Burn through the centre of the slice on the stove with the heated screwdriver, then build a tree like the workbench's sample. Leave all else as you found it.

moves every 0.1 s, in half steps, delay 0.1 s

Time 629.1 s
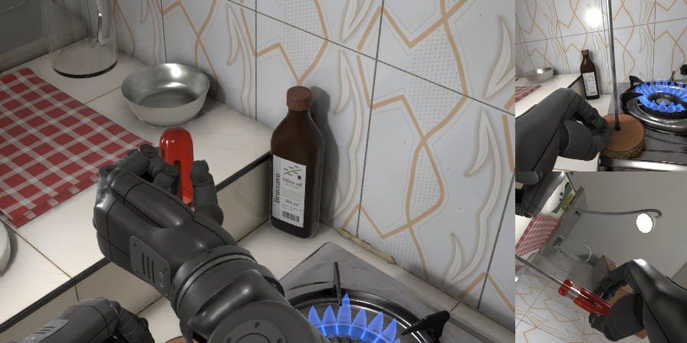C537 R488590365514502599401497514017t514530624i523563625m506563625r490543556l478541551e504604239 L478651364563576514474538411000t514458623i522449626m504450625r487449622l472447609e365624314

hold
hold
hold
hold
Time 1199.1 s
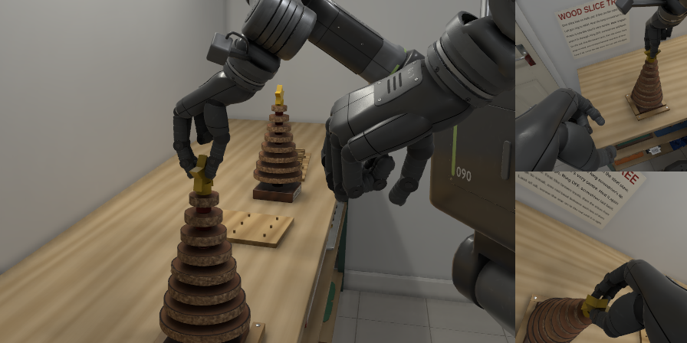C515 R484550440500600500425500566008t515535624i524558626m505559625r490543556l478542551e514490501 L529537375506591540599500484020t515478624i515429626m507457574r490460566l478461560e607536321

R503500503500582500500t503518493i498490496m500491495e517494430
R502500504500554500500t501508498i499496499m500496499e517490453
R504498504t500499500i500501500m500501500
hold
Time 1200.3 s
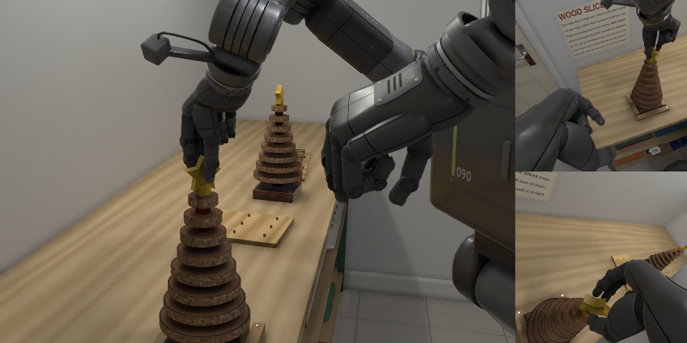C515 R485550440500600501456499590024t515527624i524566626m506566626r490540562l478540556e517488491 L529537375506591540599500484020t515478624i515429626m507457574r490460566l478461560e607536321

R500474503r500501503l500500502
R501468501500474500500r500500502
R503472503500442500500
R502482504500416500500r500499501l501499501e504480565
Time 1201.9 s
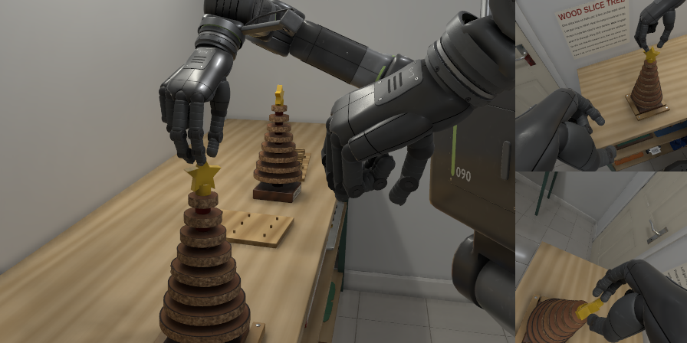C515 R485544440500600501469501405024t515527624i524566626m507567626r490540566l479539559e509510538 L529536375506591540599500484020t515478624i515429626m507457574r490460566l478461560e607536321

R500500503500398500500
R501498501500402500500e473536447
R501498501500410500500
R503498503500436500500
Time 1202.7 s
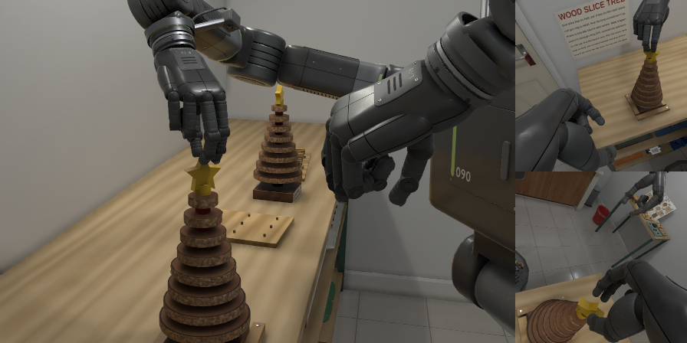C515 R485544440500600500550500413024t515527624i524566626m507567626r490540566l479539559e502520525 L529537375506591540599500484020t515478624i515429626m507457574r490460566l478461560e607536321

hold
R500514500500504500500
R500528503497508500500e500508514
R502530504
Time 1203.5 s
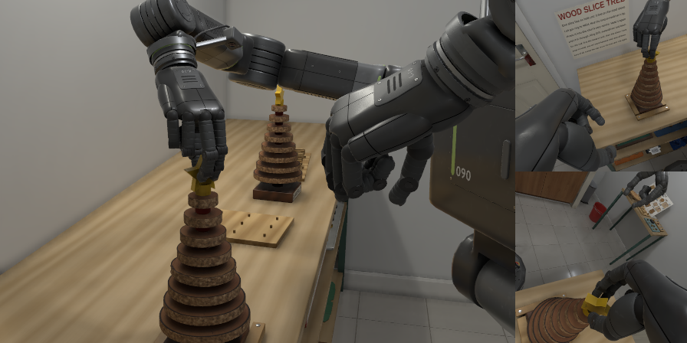C515 R484550440500600499547499412017t515530624i524562626m507563626r490540566l479539559e502522527 L529537375506591540599500484020t515478624i515429626m507457574r490460566l478461560e608536321

Rt500504500m500495500
Rt500504500i500499499m500499499
Rt500504499i499495499m499496499
Rt501514495i498490497m499492496r500501498l500500498
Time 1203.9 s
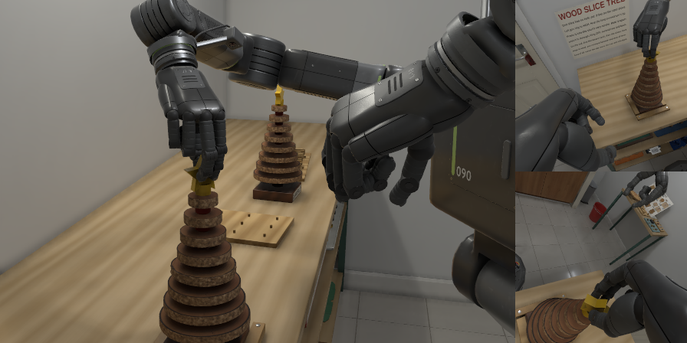C515 R485550440500600499547500412012t515533625i524560626m507560626r490540566l479539559e502522527 L529537375506591540599500484020t515478624i515429626m507457574r490460566l478461560e608536321

Rt502522491i497485495m499487494r500500497
Rt502523490m499487493r500500497l501500497
R502498504500506500500t502523491i497485494m499487494r500500497
R500498503500532500500t502522491r500500497l501501498
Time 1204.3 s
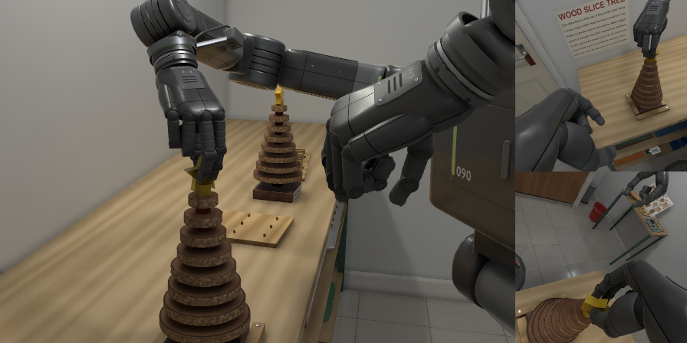C515 R485550440500600499545499411008t515535624i523558626m506559625r490540562l479539556e502522528 L529537375506591540599500484020t515478624i515429626m507457574r490460566l478461560e608536321

R499498504501564501500r500500497l501500498
R500498506500586500500i498487495r500500497l500500498e524470556
R502498504500596500500t503521492l500500498
R502500504500598500500i498488496m500488495r500501497l500500498
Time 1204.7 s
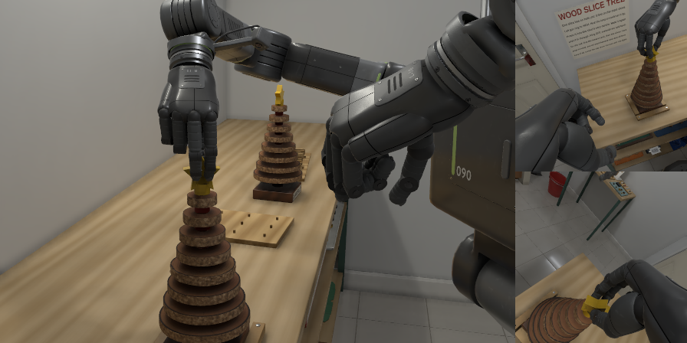C515 R484550440500600500500500400008t514535624i523558626m506559625r490540560l479539554e505519535 L529536375506591540599500484020t515478624i515429626m507457574r490460566l478461560e608535321

R501500501499596501500t503519493l500501498e523446514
R500500503499594501500i498489496m500489495
R502500504500594500500t503517494i499490496m499490495r500501499l500501499
R502500504500600500500t503516495i499491497m499490496l500501499e509440453
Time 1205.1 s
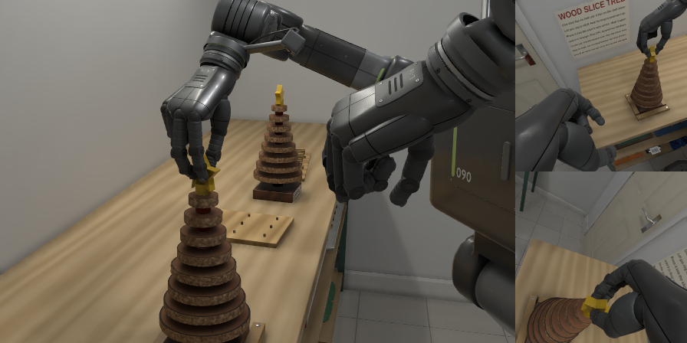C515 R485550440500600500436500423009t514535624i524557626m507559626r490541557l479540552e510508538 L529537375506591540599500484020t515478624i515429626m507457574r490460566l478461560e607536321

R500500503500602500500t503515495r499501499
R501500501499602499500i498492497r499501499l500501499
R501500501499604499500t503515495m499491496r499501499e505454408
R503500503500604500500r500501499
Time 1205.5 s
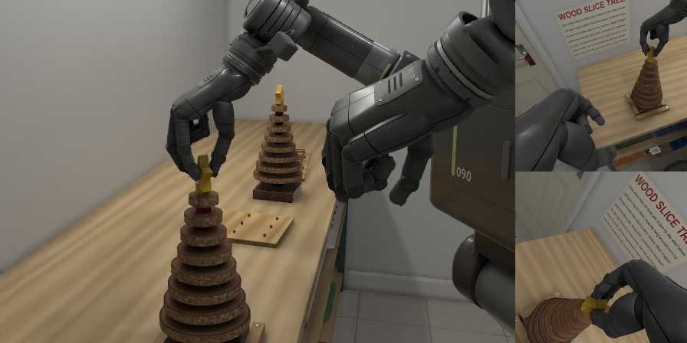C515 R484550440500600499400500495009t514534624i524557626m507559626r490542556l478542551e511495521 L529537375506591540599500484020t515478624i515429626m507457574r490460566l478461560e607536321

R503500503500602500500
R503500503500602500500e512480404
R503500503501602499500t503517495i498491497m499490496e523472403
R503498503500594500500
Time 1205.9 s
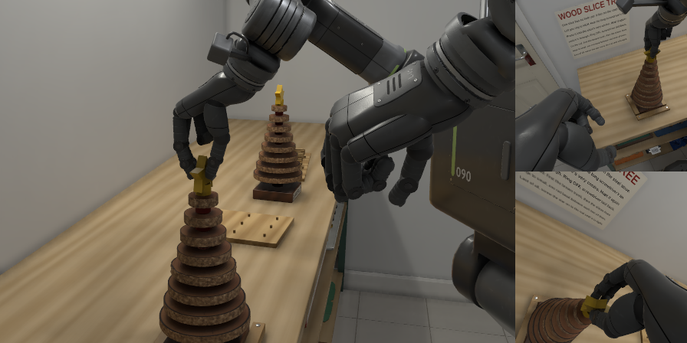C515 R484550440500600500423500564009t515534624i524557626m507559626r490543555l478542551e514489501 L529537375507591540599500484020t515478624i515429626m507457574r490460566l478461560e607536321

R503500503499586499500t503516495m499491496e513500432
R502500504499558499500t501507498i499496499m500496498
R503498503500526500500t500500499i500501500m500501500
Rt500499500
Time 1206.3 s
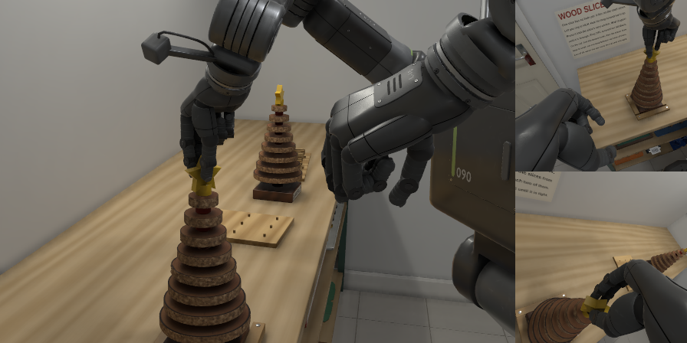C515 R484550440500600500456500590010t515534624i524558626m507559626r490543555l478542551e516489493 L529537375506591540599500484020t515478624i515429626m507457574r490460566l478461560e607536321

Rt500498500i500502500m500501500
Rt500498500i500502500m500502500
Rt500496500i500504500m500504500
Rt500495500i500507499m500506499r500499504l500498504
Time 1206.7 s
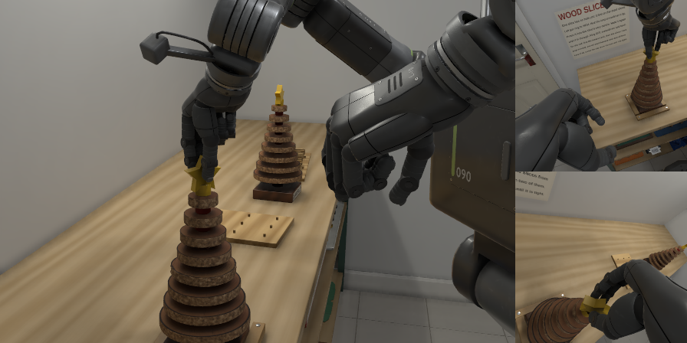C515 R485550440500600500457500590015t515531624i524560626m507562626r490543555l478542551e516490492 L529536375506591540599500484020t515478624i515429626m507457574r490460566l478461560e607536321

R500500503t500497500l500499503
Ri499504500m500502500r500498507l501498506
R502498504r500499504l501499502
R502488504r500500502l500500502
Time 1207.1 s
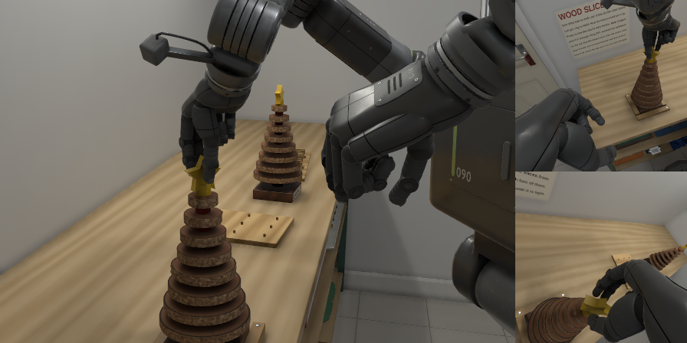C515 R484551440500600500457500590024t515527624i524567625m507567626r490541561l478540555e516490492 L529537375506591540599500484020t515478624i515429626m507457574r490460566l478461560e607536321

R502474504r500500502l500500502e510486498
R500468503500476500500m499500499r500499503e513478512
R501470501500444500500
R503482503500418500500r500500502l501500502
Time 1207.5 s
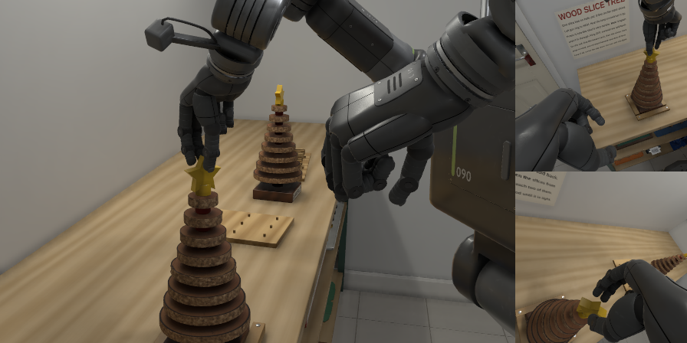C515 R484545440500600500441500581024t515527624i523567626m506566625r490540565l478539558e517486496 L529537375506591540599500484020t515478624i515429626m507457574r490460566l478461560e607536321

R502490504499404501500
R502496504500400500500e493500588
R500498503500398500500
R501498501500396500500
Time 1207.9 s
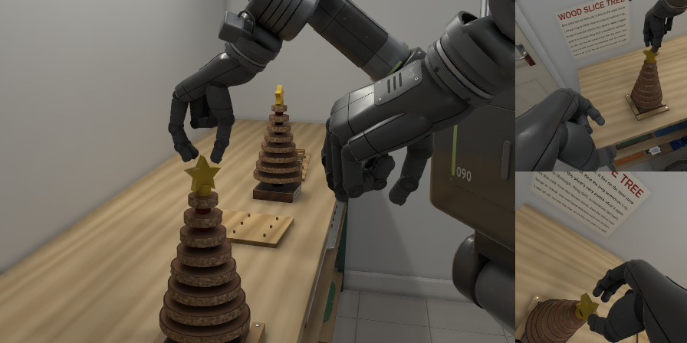C515 R484544440500600500405500531024t515527624i523567626m506567625r490540566l479539559e516485509 L529536375506591540599500484020t515478624i515429626m507457574r490460566l478461560e607536321

R503500503500398500500e488538596
R502498504500398500500
R500498503499398499500
R500500503499400499500e489558564
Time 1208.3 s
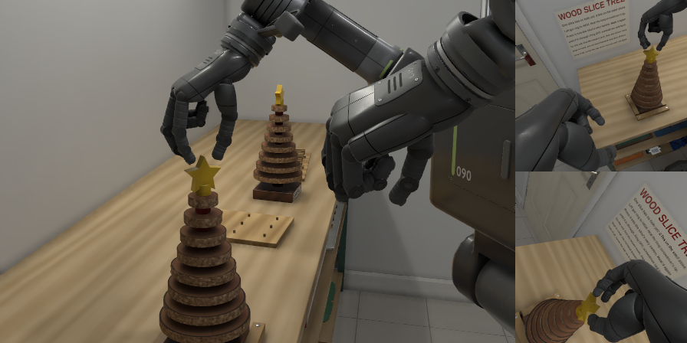C515 R485544440500600501409500458024t515527624i523567626m506567625r490540566l479539559e514493528 L529537375506591540599500484020t515478624i515429626m507457574r490460566l478461560e607536321

R500500503500400500500
R501498501500402500500e477574527
R500498503499404499500
R499500504499400499500
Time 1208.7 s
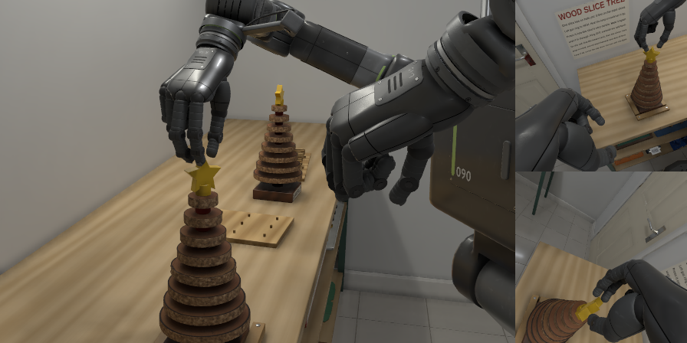C515 R485544440500600501459500409024t515527624i523567626m506567625r490540566l479539559e510506538 L529536375506591540599500484020t515478624i515429626m507457574r490460566l478461560e607536321

R500498503500398500500
R501500501499402501500
R503500500499410501500
R501498501500434500500
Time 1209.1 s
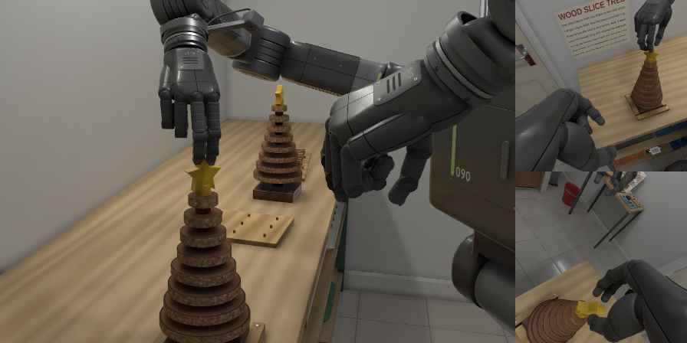C515 R484544440500600500529500404024t515527624i523567626m506567625r490540566l479539559e504518532 L529537375506591540599500484020t515478624i515429626m507457574r490460566l478461560e607536321

R501498501500466500500
hold
hold
hold
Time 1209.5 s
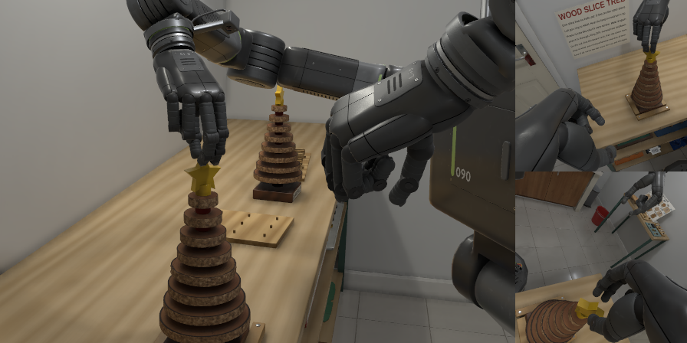C515 R485544440500600500550499413024t515527624i523567626m506567625r490540566l479539559e502521525 L529537375506591540599500484020t515478624i515429626m507457574r490460566l478461560e607536321

hold
R501512501501498501500e500500500
R503524503501494501500e500504503
R503528503501494501500
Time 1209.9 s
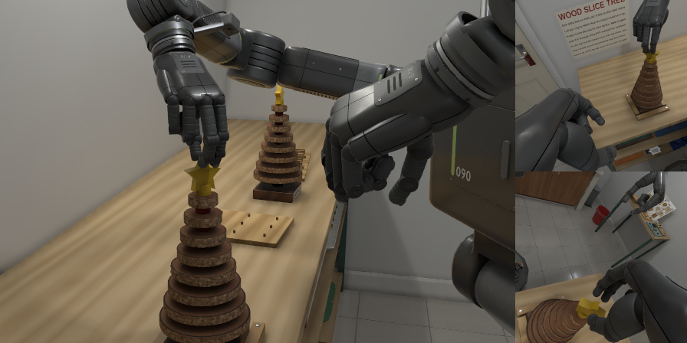C515 R485546440500600500551500414024t515527624i523567626m506567625r490540566l479539559e502520525 L529536375506591540599500484020t515478624i515429626m507457574r490460566l478461560e607536321

R502520504t500503500i500496499m500498500
R502510504t500505500i500494499m500492500
Ri500494500m500491500
R501500501t500504500m500496500
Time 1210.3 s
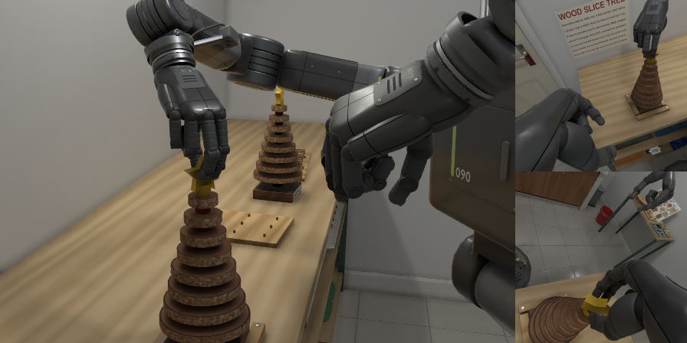C515 R485550440499600501552501415017t515531624i523562625m506562625r490540566l479539559e502522525 L529537375506591540599500484020t515478624i515429626m507457574r490460566l478461560e607536321

Rt500504500i500496500m500501500
Rt500504500i500501500
Rt501504499i500497499m500496499
R502498504t502514495i499491497m500491497r500500498l500500498
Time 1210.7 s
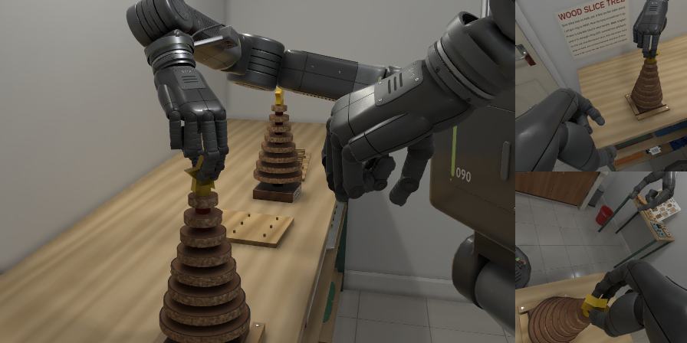C515 R484550440499600501552501415012t515535625i524561626m506562625r490540566l479539559e502522525 L529537375506591540599500484020t515478624i515429626m507457574r490460566l478461560e607536321

Rt503523490i498485495m500486494r500500497
Rt503525489i497485494m499486493l501500497
R502498504500506500500t503525489m499486494r500500497
R502496504500532500500i497485494r500500497l501501498
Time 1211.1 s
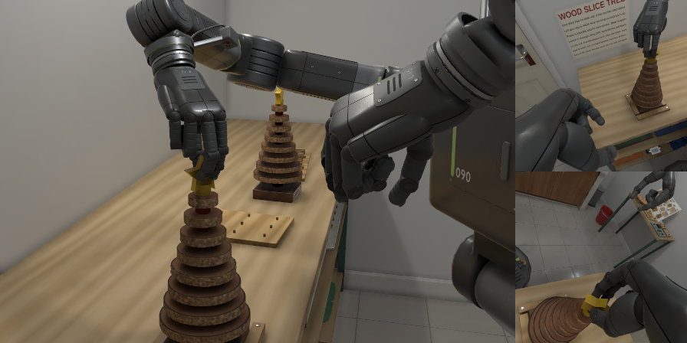C515 R485550440499600501552501415008t515536624i524559625m506559625r490540563l479540557e502522525 L529537375506591540599500484020t515478624i515429626m507457574r490460566l478461560e607536321

R502496504499564501500l500500498
R502498504499588501500i498486495m499486493r500500497l500500498e524472562
R502498504499598501500
R500498503499600501500r500501497l500501498
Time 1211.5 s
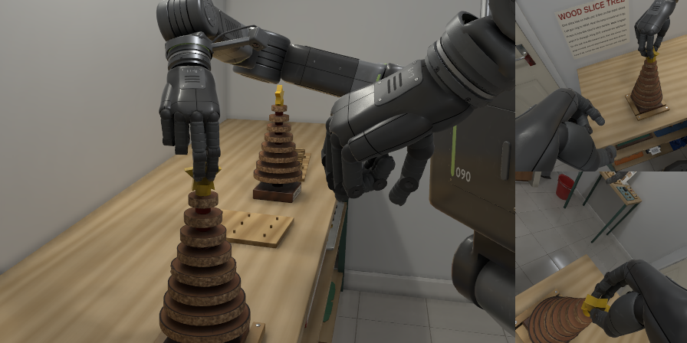C515 R485550440499600501497501400008t515536624i524559625m507560625r490540560l479540554e506517536 L529536375506591540599500484020t515478624i515429626m507457574r490460566l478461560e607536321

R500498503497598500500t503523490i497487495m498486494l500501498
R500498503499596501500e520442500
R500498503500596500500t503522491i497488495m499487494r499501498l500501498
R500498503500598500500
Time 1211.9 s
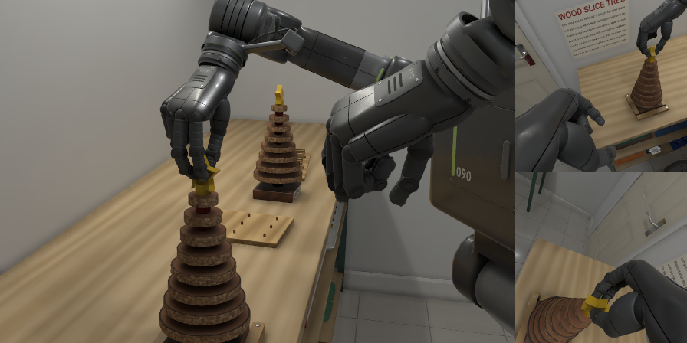C515 R485550440500600501434500425008t515536624i523559625m506559625r490541557l478541552e510506537 L529537375506591540599500484020t515478624i515429626m507457574r490460566l478461560e607536321

R500498503499602501500r500501499
R500498503499604501500m498487494r500502499e505444422
R500498503499606501500
R500498503500606500500e508458402
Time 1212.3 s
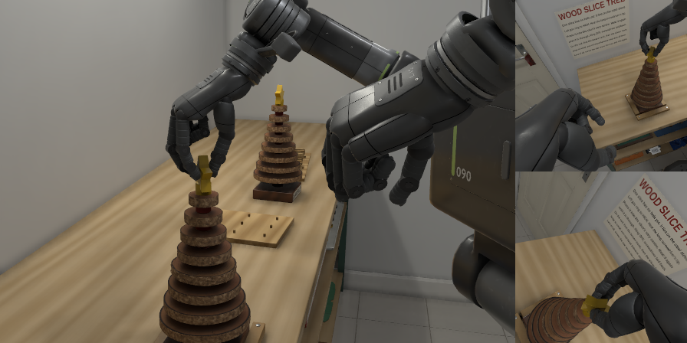C515 R485550440499600500402500481008t515535624i523558625m507559625r490543556l478542551e511498527 L529536375506591540599500484020t515478624i515429626m507457574r490460566l478461560e607536321

R502498504500606500500t504524490
R502498504500604500500e511478402
R503498503500604500500e521474403
R503498503499598501500
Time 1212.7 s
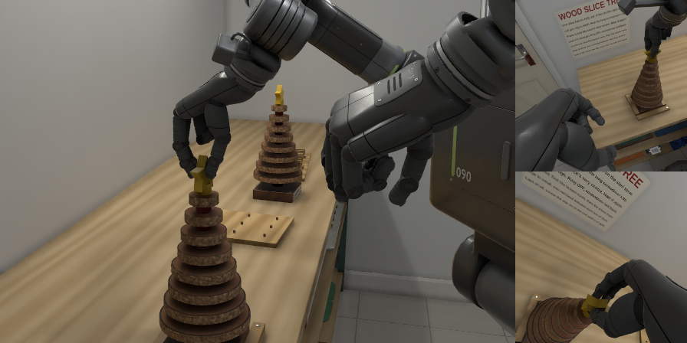C515 R484550440500600501416500554008t515535624i523558625m506559625r490543556l478542551e512492507 L529536375506591540599500484020t515478624i515429626m507457574r490460566l478461560e607536321

R503498503499590501500e518492426
R503498503500562500500t502512496i499494498m500494497e520490447
R503498503500528500500t499500500i500501500m500500501
Rt500499500m500501500
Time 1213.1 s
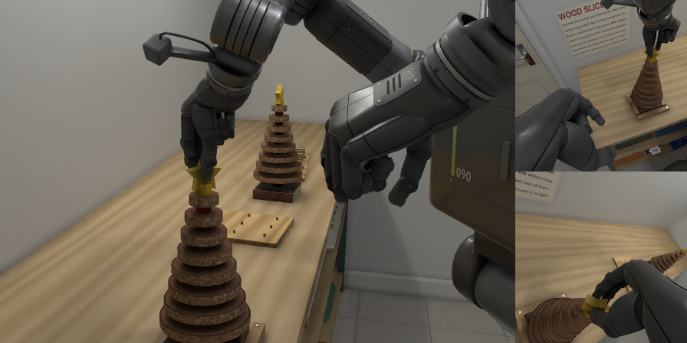C515 R484550440499600501456499590009t515535624i523559625m506559625r490543556l478542551e516489492 L529537375507591540599500484020t515478624i515429626m507457574r490460566l478461560e607536321

Rt500499500i500502500m500502500
Rt500499499i500502500m500502499
Rt500498500i500503500m500503500
Rt500495500i500505500m500505500r500499502l500499501
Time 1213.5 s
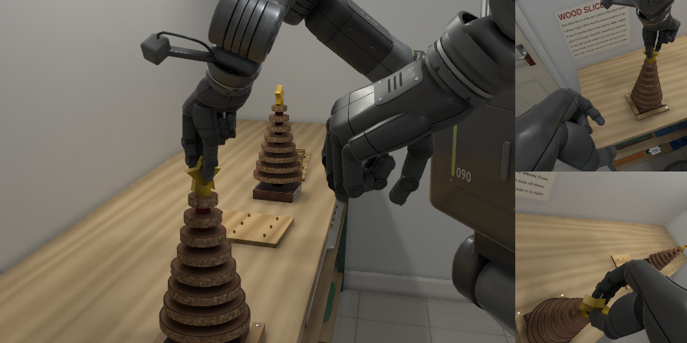C515 R485550440500600500457499590015t515532624i523562625m506562625r490543556l478542551e516488492 L529536375506591540599500484020t515478624i515429626m507457574r490460566l478461560e607536321

Rt500495500r500498506l501498506
Ri501503500r500498504l500499504
Rt500499500r500497504l500499503
R500490503r500498504l501498503
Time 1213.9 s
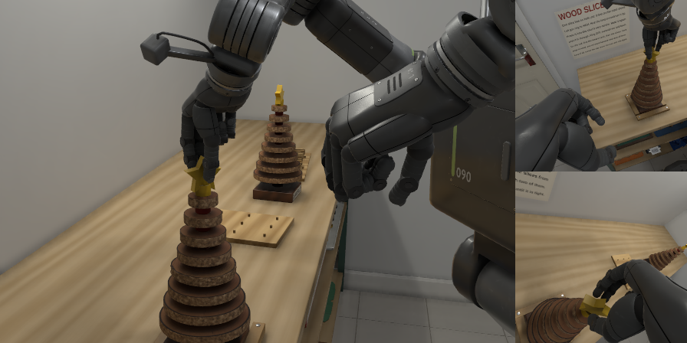C515 R485550440500600500457499590024t515527624i523566625m506566626r490541560l478540555e516489492 L529537375506591540599500484020t515478624i515429626m507457574r490460566l478461560e607536321

R500476503
R503468503500480500500
R503470503500448500500r500501502l500500501e511476535
R502480504500422500500l500501501e505478558
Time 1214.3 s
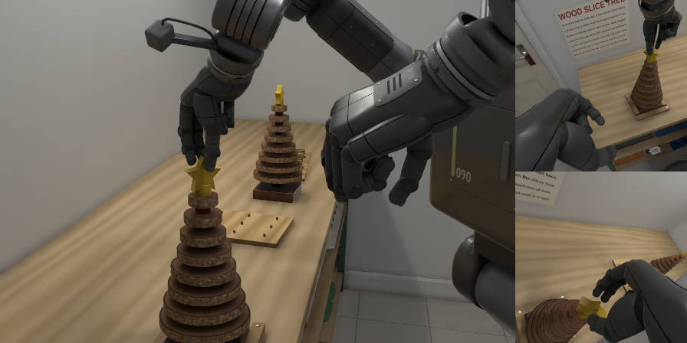C515 R485546440500600501448499585024t515527624i524566625m506566626r490539564l479538558e517487493 L529537375506591540599500484020t515478624i515429626m507457574r490460566l478461560e607536321

R502490504500406500500e499488576
R502496504500400500500l500501501e492500586
R500498503500396500500r500500501
R501498501500396500500
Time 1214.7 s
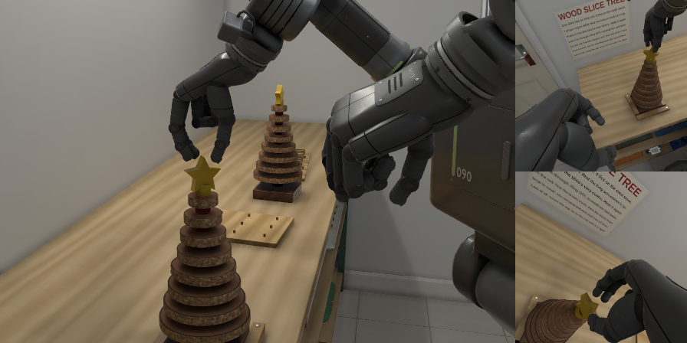C515 R485544440499600501403499524024t515527624i524566625m506566626r490540566l479539559e517485513 L529536375506591540599500484020t515478624i515429626m507457574r490460566l478461560e607535321

R503500503500398500500e488536594
R502498504500398500500
R502498504500398500500
R500500503500398497500e486562567
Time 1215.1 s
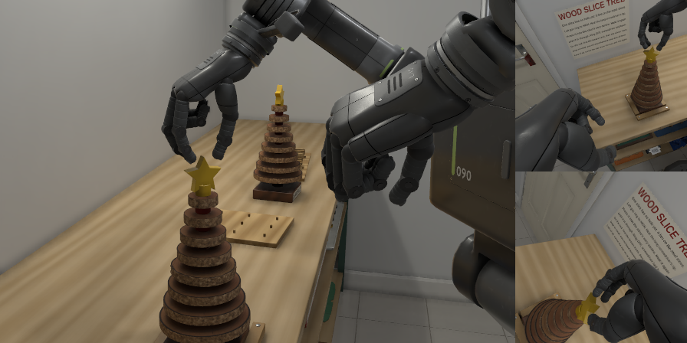C515 R485544440499600501413500451024t515527624i524566625m506566626r490540566l479539559e514495532 L529537375506591540599500484020t515478624i515429626m507457574r490460566l478461560e608536321

R500500503500400497500
R499498501500402500500e475576529
R500498503500402500500
R500500503500400500500
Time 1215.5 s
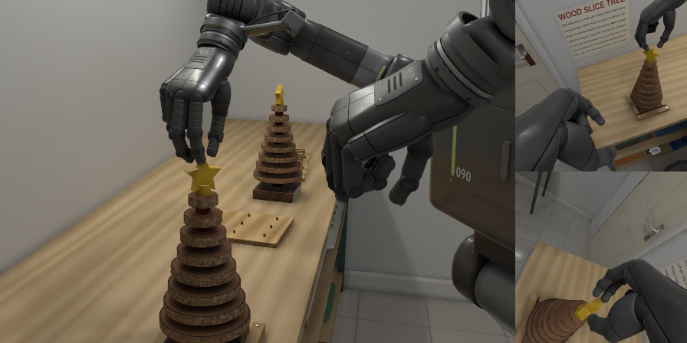C515 R485544440499600501458500409024t515527624i524566625m506566626r490540566l479539559e511505538 L529536375506591540599500484020t515478624i515429626m507457574r490460566l478461560e607536321

R500498503499398499500
R501500501500402500500
R501500501500408500500
R503498500500430500500e483512448
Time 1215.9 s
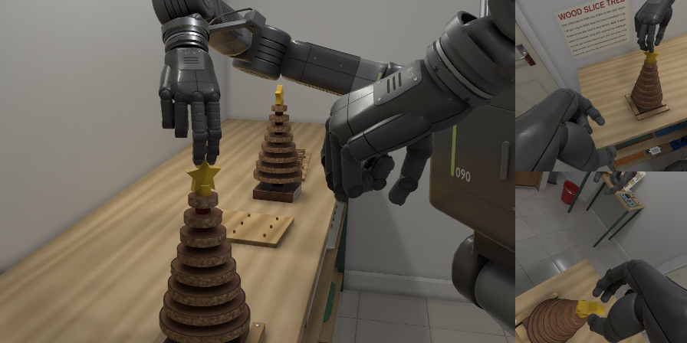C515 R485544440500600500528500404024t515527624i524566625m506566626r490540566l479539559e505517532 L529537375506591540599500484020t515478624i515429626m507457574r490460566l478461560e607536321

R501498501500464500500
hold
hold
hold
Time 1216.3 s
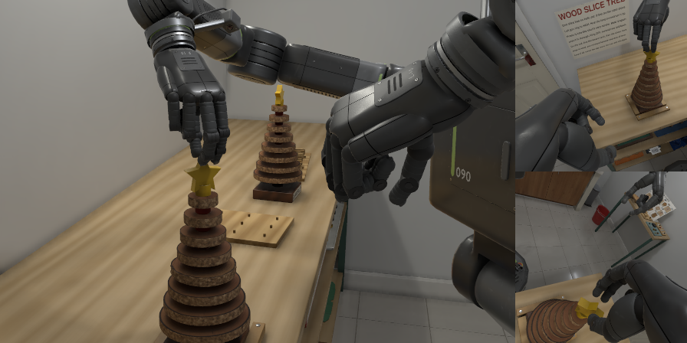C515 R485544440500600500550500413024t515527624i524566625m506566626r490540566l479539559e502519525 L529537375506591540599500484020t515478624i515429626m507457574r490460566l478461560e607536321

hold
R501514501500504500500
R501526501500508500500
R502530504
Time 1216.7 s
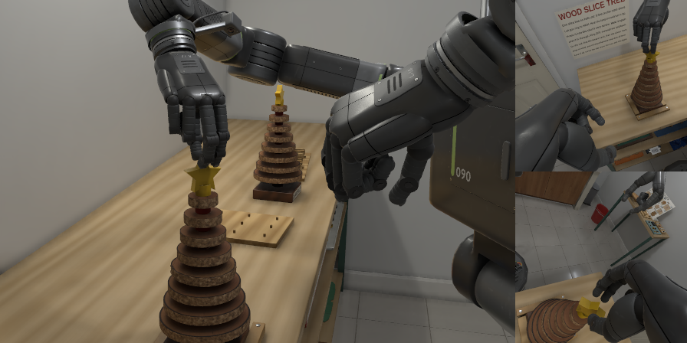C515 R485546440500600500548501412024t515527624i524566625m506566626r490540566l479539559e502519526 L529537375506591540599500484020t515478624i515429626m507457574r490460566l478461560e607536321

R502520504t500502500i500498500m500497499
R503512503t500508500i500492500m500495499
Rt500507500i500496500m500495500
R501498501t500504500i500495500m500496500
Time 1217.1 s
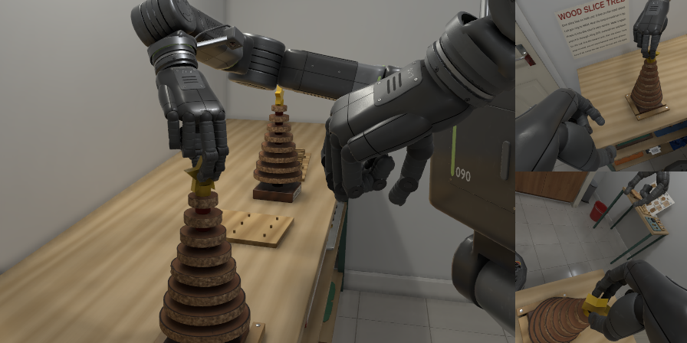C515 R485550440500600500546500411016t515532624i524562625m506563625r490540566l479539559e502522527 L529537375506591540599500484020t515478624i515429626m507457574r490460566l478461560e607536321

Rt500503500i499500500m500496500
Rt500503499i499498499m500499499
Rt502514495i499493497m500494497r500501498l500500498
Rt503523491i498488496m500490495r500500497l501500497
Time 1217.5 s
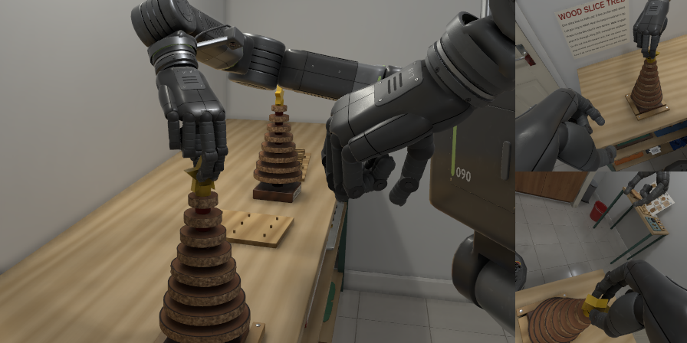C515 R485550440500600500546500411011t515534624i523561625m506561625r490540566l479539559e502522527 L529537375506591540599500484020t515478624i515429626m507457574r490460566l478461560e607536321

R500498503500506500500t503525489i498487495m499488494r500500497
R502496504500534500500m499488494r500500497l501501497
R502496504499564501500t503525489i498487495r500500497e517480552
R502498504499586501500r500500497l500500498
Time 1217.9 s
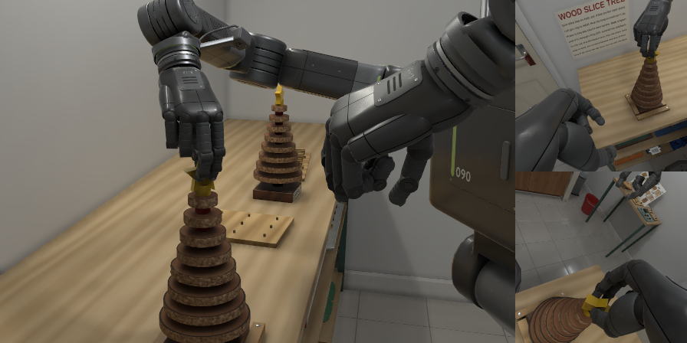C515 R485551440500600501531501405008t515536623i523559625m506560624r490540562l479540556e503522529 L529537375506591540599500484020t515478624i515429626m507457574r490460566l478461560e607536321

R500498503499596501500r500500497l500500498e526456545
R501498501500598500500e529440531
R500498503500598500500t503524490r500501497l500501498
R502498504499598501500e522434491
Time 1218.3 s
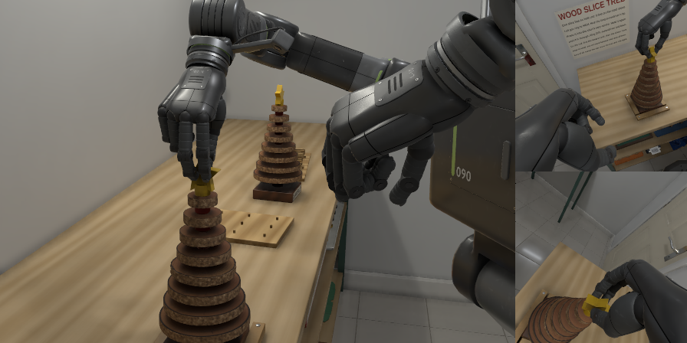C515 R485551440500600501457501410008t515536623i523559625m506560624r490540559l479540553e509509539 L529537375506591540599500484020t515478624i515429626m507457574r490460566l478461560e607536321

R502498504499596501500
R500498503500598500500r499501499l500501499
R500498503500604500500e507442429
R500498503500606500500
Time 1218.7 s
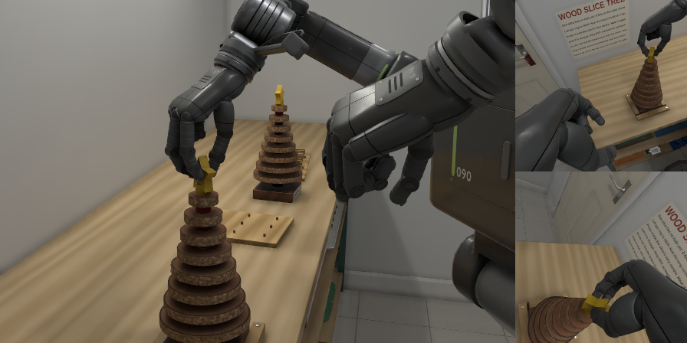C515 R485551440500600501412500452008t515536623i523559625m506560624r490541557l478541552e511500534 L529536375506591540599500484020t515478624i515429626m507457574r490460566l478461560e607536321

R500498503499606501500r500501499e509452406
R500498503499604501500e516454396
R500498503500606500500e519462396
R500498503500606500500
